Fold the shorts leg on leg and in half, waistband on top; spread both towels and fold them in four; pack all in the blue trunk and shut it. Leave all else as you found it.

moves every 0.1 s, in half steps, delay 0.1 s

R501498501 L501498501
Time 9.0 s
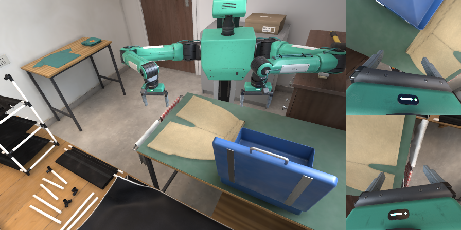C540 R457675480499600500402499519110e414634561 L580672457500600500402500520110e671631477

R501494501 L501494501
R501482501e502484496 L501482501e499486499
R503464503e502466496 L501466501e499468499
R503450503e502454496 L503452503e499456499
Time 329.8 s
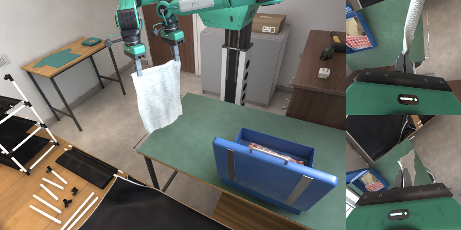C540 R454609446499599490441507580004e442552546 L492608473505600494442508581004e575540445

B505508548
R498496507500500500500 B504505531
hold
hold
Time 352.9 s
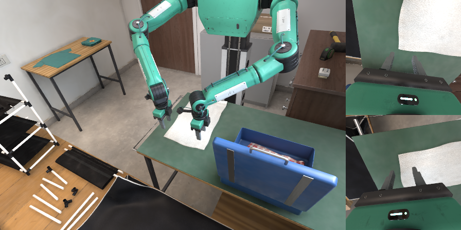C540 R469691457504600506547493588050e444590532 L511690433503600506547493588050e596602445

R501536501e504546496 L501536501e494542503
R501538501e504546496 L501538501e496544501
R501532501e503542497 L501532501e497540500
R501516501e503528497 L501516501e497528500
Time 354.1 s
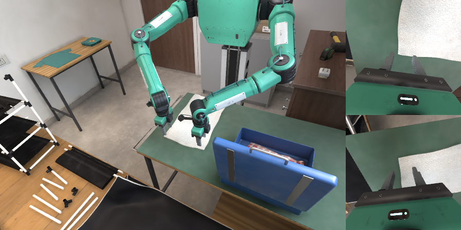C540 R469701456504600506548493588050e444602532 L512701434503600506546493589050e597613444

L518490538499484501500
L522488548497480500500
L524486554497476500504
L525486558497474500500e524494494
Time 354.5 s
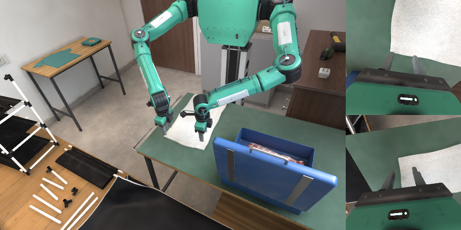C540 R469701456504600506548493588050e444602532 L515699441502600505536495593053e603613443

L525486561497472500503e522492494
L525488561497470500500
L525490561499470501503
L525492558499472501500
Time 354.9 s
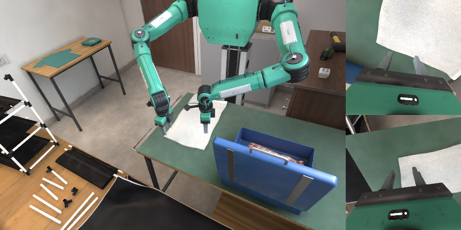C540 R469701457504600506548493588050e444602532 L521697454501600502515497599060e608612441

L524492556497472500503
L521494556497472500500
L520496555497472500500
L520498552499472499500
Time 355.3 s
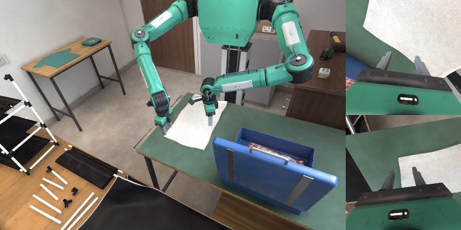C540 R469701456504600506548493588050e444602532 L526695466500600501494499600066e612614441

L517500552500472500504e501512504
L516500550500472500500
L515500549500470500500
L513500547500470500500
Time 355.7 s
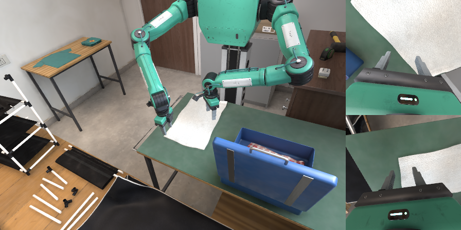C540 R469701456504600506548493588050e444602532 L530695477500600500473500596070e613617442

L512500546500472500503
L512502546500472500500
L510502547500472500500
L510502547500472500500
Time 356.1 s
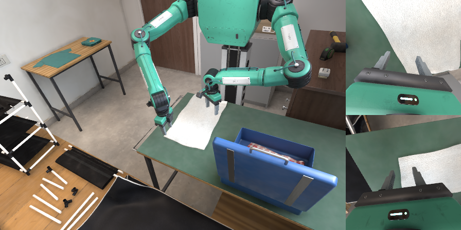C540 R469701457504600506548493588050e444602532 L532696486500600500452500588073e613621444

L512502549500472500504e492520510
L513502550500472500500
L516504550500472500500
R500498503 L517504552500472500500
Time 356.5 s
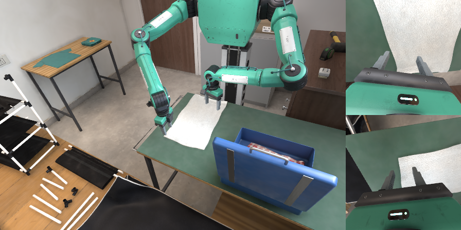C540 R469701457504600506548493588050e444602532 L535696496500600500435500576077e612626447

L518506556500472500500
L523510561500474500500
L527518565500476500503e496538522
L528530566500478500500e497542527
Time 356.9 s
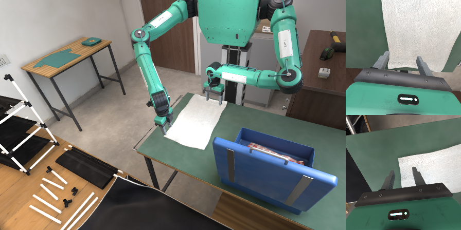C540 R469701457504600506548493588050e444602532 L539698508500600500421500561077e612634451

L527538559500480500500e503544530
L523542546500488500500e506536527
L517540533
L510534520
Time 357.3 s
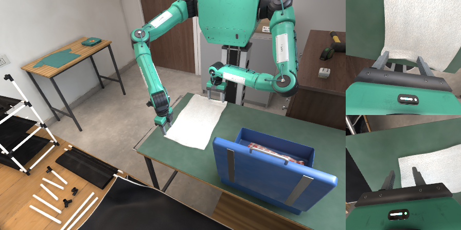C540 R469701457504600506548493588050e444602532 L544706520500600500413500549080e612643457

L507526510500500500497
L504514504500500500496
hold
L503502500499500501503
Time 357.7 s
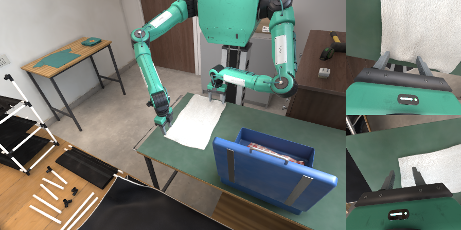C540 R469701457504600506548493588050e444602532 L545711523500600500413500549076e612646459

hold
hold
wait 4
L501502501
hold
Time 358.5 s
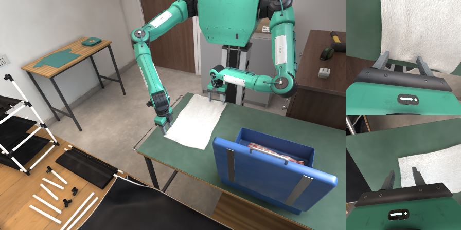C540 R469701457504600506548493588050e444602532 L545712523500600500413500549079e612646459

hold
hold
L503502500
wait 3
L503496500
L503492500
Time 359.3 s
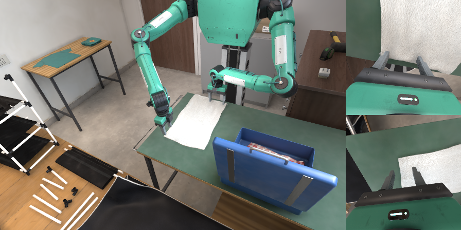C540 R469701457504600506548493588050e444602532 L545712523500600500413500549079e612646460

L501488499
L500482500
L499478499
R501498501 L499476499503500500497
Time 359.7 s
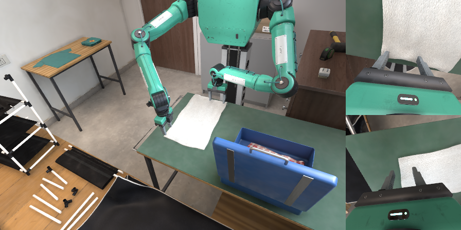C540 R469701457504600506548493588050e444602532 L545709523500600500413500549079e612646459

L499474496
L497476494
L496478490500508500500
L496480487500516500500
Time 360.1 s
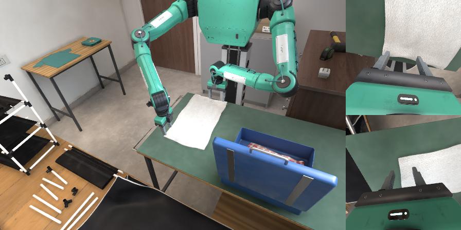C540 R469701457504600506548493588050e444602532 L545704521500600501413499549076e613644457

L491480478500520500500
L489480470500522500496e491464476
L488480463500524500500e496460474
L486482458500524500500e500462476
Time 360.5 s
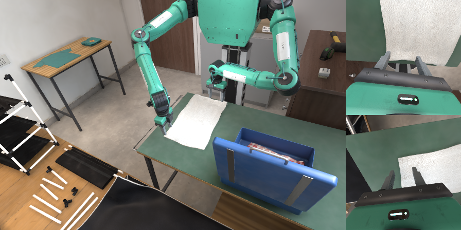C540 R469701457504600506548493588050e444602532 L543700516500600501422499562072e611638453

L485484454500522500500e504462478
L484486450500522500496
L484490450500522500500
L483494451500524500497
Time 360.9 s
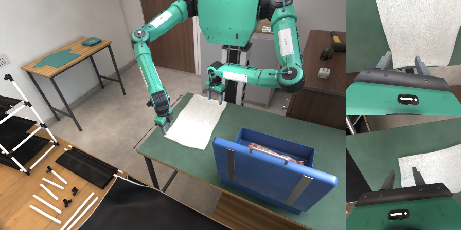C540 R469701457504600506548493588050e444602532 L539697505500600501434499575068e612630449

L481496447500526500500
L483498445501530501497
L482498441501532501500
L480498437501532501497e499464484
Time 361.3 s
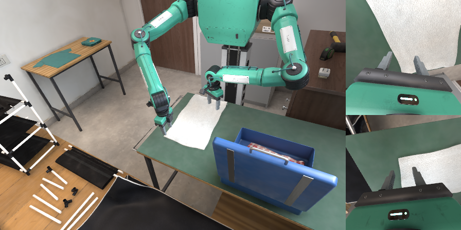C540 R469701457504600506548493588050e444602532 L535697494500600502451499587062e613624446

L478498434500530500500
L478498431500530500497
L478500431501532501500
L478498428501532501497
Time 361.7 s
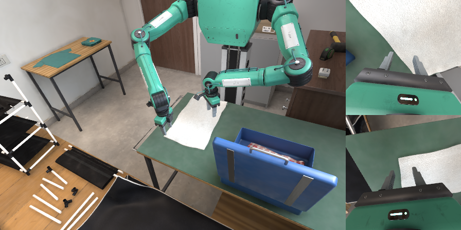C540 R469701457504600506548493588050e444602532 L530696479500600502472498596056e613617443

L477498427500532500500
L475498428500532500497
L476500432503532500500
L478500437503530500500e479484498
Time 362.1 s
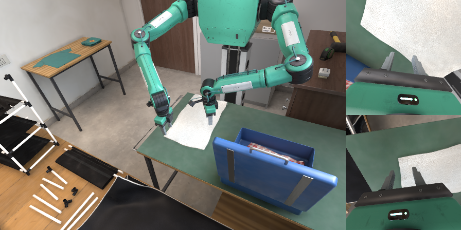C540 R469701457504600506548493588050e444602532 L525697463501600503496497600050e612614442

L477498442500530500500
L477498445500528500500
L478502449501524501500
L478506452501520501497
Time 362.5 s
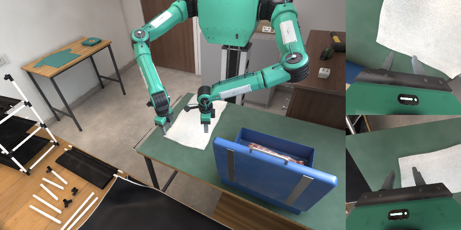C540 R469701457504600506548493588050e444602532 L519697450502600505518495598050e607611441

L480510454501518501500
L481514455501518501500
L481518458501518501500
L482518462501516499500
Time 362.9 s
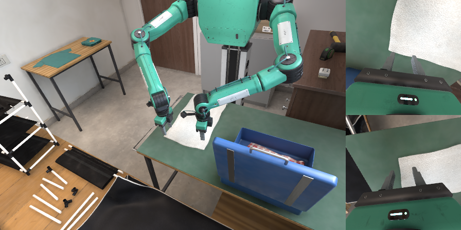C540 R469701457504600506548493588050e444602532 L515700440502600506532494595047e602612443

L483516469501514499500
L488512475500512500500
L492510483499508501500
L495506488499506501500
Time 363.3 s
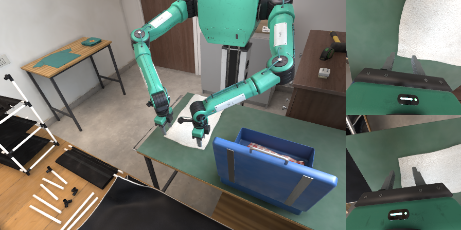C540 R469701457504600506548493588050e444602532 L511704433503600507541492591047e596615445

L496502496
hold
hold
hold
R501502501 L504502502
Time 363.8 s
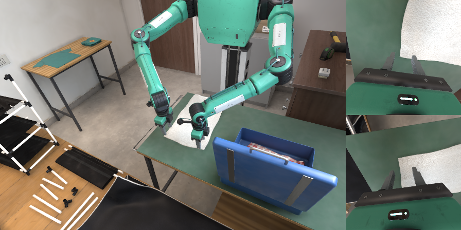C540 R469701457504600506548493588050e444602533 L510704432503600507543493590047e595616446

R501508501 L503504500
R501514501499500501500 L501508501499500501500e490502504
R501516501497500503497 L500510503
R500518503 L501512501496500501500
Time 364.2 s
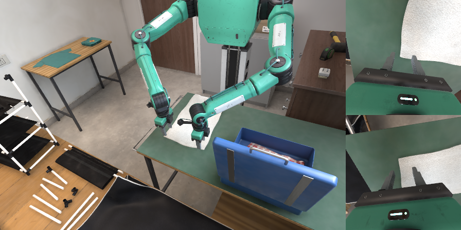C540 R469703456503600505548494588050e444603532 L510706432503600506543493590047e595616446

R500520503497500503500 L501512501
R500520500 L500512500
R501520501499502501500 L500512500497500503500
R501518501499502501500 L501512501
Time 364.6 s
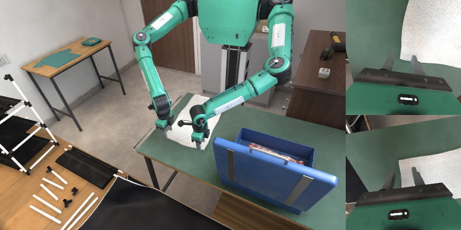C540 R469708456502600503548496588047e445605532 L510709432502600505543495590047e594617447

R501516501497500503500 L501510501496500501500
R501514501 L501508501
R501510501 L501506501
hold
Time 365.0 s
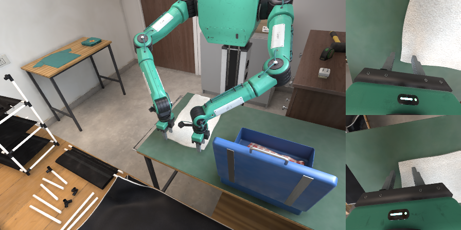C540 R469712456501600502548498588047e446608532 L510711432501600502543498590047e594618447

R501500501 L501500501
hold
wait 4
R501496504 L500496503
hold
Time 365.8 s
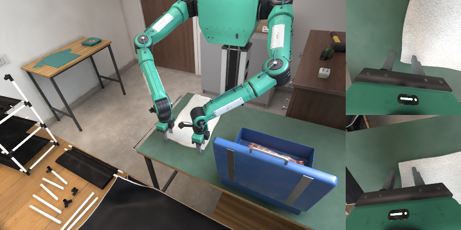C540 R469713456501600502548498588047e447608531 L510712432501600502543498590047e594619447

hold
hold
L501500501
R501500501 L501502501
R501502501 L503502503
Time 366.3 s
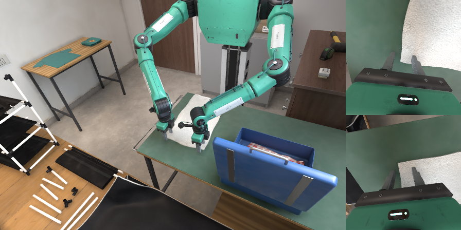C540 R469713457501600502548498588047e447608532 L510712432501600502543498590047e594619447

R501504501 L503502503
L501502501
R501502501 L501504501
R501502501 L501504501
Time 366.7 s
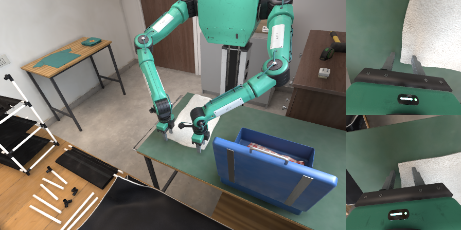C540 R469714457501600502548498588047e447609532 L510713432501600502543498590047e594619448

R501502501
R501502501
hold
L500504500
R499502499 L499502499
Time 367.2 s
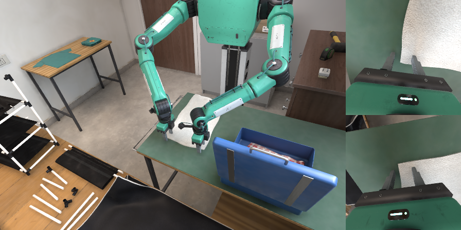C540 R469714457501600502548498588047e447609531 L510713432501600502543497590047e593620448

R497502494 L497502494
R495502491 L496502490
R494502487 L494502484
R491500484 L492502483
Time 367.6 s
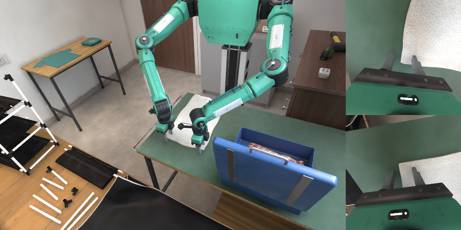C540 R468714456501600503548497588048e448610531 L509713431501600503543497590048e592620448

R490500482 L492502483496500501497
R490502482 L491502481
R491502484 L492502480
R491502484 L492502480499500501500
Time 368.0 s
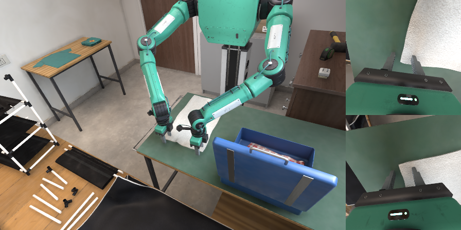C540 R467714452501600503548497588047e451611529 L508713428501600502543497590046e590620449

R488502484 L492502480
R490502482 L492502480
R491502484 L492502483
R491500484 L492502483
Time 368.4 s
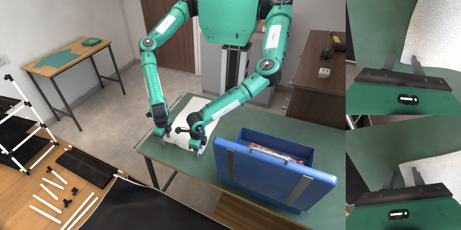C540 R465714449501600503548497588048e453612527 L506713425501600503543497590046e587621451

R489502485 L494502481
R489502485 L494502481
R492500488 L495502486
R493502490 L495502488
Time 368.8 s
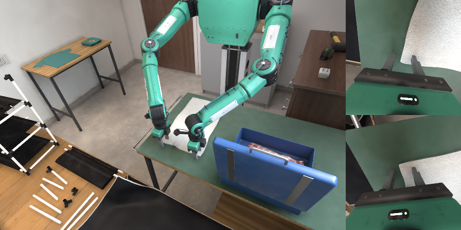C540 R463714446501600503548497588047e456613526 L504713422501600503543497590046e584621452

hold
R497502497
hold
hold
R499496499 L500498497
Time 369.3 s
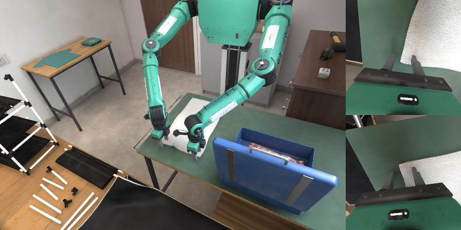C540 R463714445501600503548497588047e457614525 L504713421501600503543497590046e582621453

R499492499499502499500 L500492497500500500500
R499488499 L501486499501502499500
R501482501501502499500 L501482501501504499500
R501480504 L503482503501504499500
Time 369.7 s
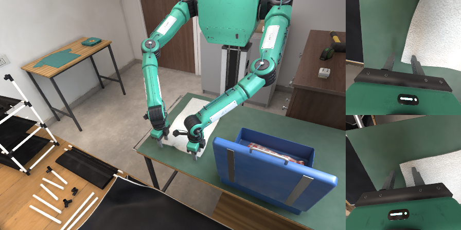C540 R462713445502600503549496587047e456613525 L504712420502600504543496590045e582621453

R501484504501500499500 L503486503503502500500
R500492503501500499500
L501496501501500499500
hold
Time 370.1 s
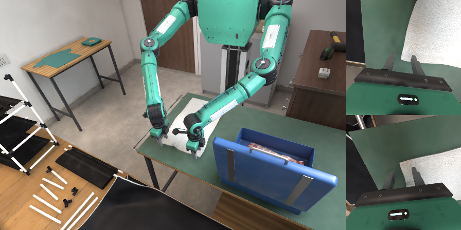C540 R462710445503600504549495587047e456612525 L504710420502600505545494589045e583620452

hold
hold
hold
hold
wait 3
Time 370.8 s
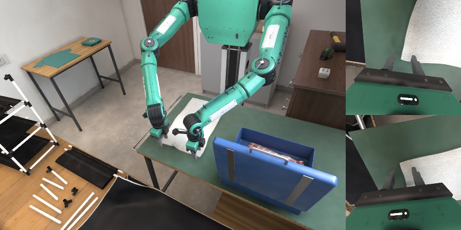C540 R462711445503600505549495587047e456612525 L504710420503600506545494589045e582620452

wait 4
R503500503 L503500503
R504504504 L504504504
R504508507503500500500 L504508504
R504508507 L504508504500502500500
R504506504 L503506506
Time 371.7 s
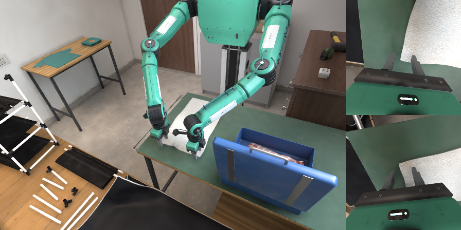C540 R463712445503600506549493587047e456613525 L504711421503600506545494589045e582620453

R504504504 L501504504
L501502504
R501500504
hold
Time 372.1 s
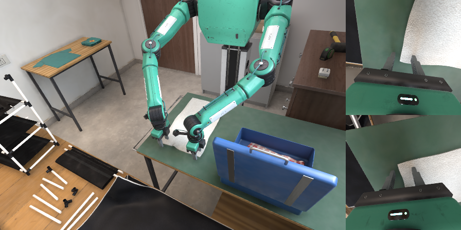C540 R463713446503600506549493587047e457614525 L504713421503600506546494589045e582621453

R501498501
hold
hold
R501500504 L501500501
R501502504 L503504503
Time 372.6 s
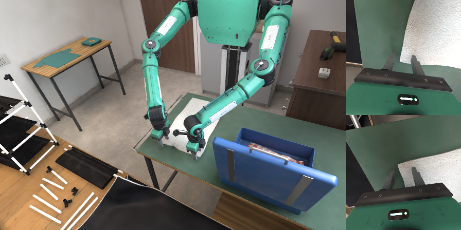C540 R463714446503600506549493587047e457614525 L504713421503600506546494589045e582621453

R501504501 L503506503
R501504501 L503504503
R503504503 L503506503
hold
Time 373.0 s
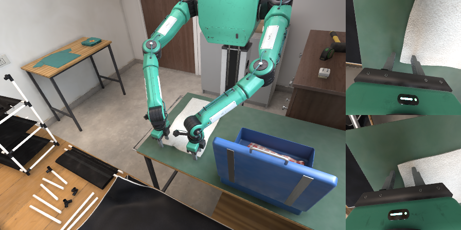C540 R463714446503600506549493587047e458614525 L504713421503600505546494589045e581622454

hold
R503506503
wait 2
R501504504501500499493 L503504506501500499496
R504504507 L504506507
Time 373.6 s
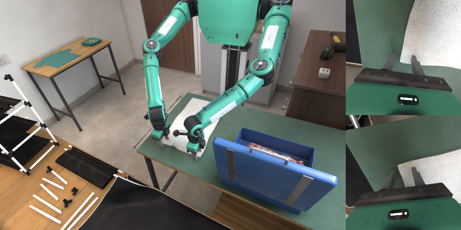C540 R463714446503600506549494587044e458615524 L504713421503600505546494589043e581622454

R504504507500498500494 L504504507500500500494
R505504509 L507504510
R505504509500500500494 L507504510500500500494
R505502512 L507504510
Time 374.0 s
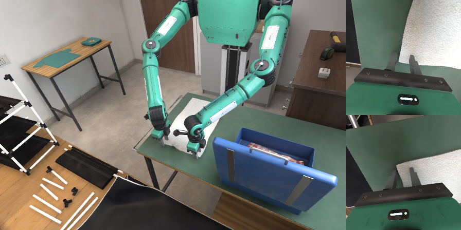C540 R464714447503600506549493587030e457614525 L505713422503600506546494589030e582622453

R504504510500500500493 L505504509500500500494
R505504512 L507504510
R504504507500500500496 L505506509500500500495
R504504510 L507504510
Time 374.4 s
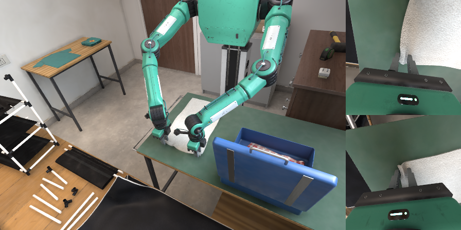C540 R464714448503600506549493587018e456614526 L505713423503600506546493589018e584622453

R504504510500500500494 L505506509500500500494
R505504512 L507504510
R504504510500500500494 L505506509500500500495
R505504512500500500494 L507506510500500500495
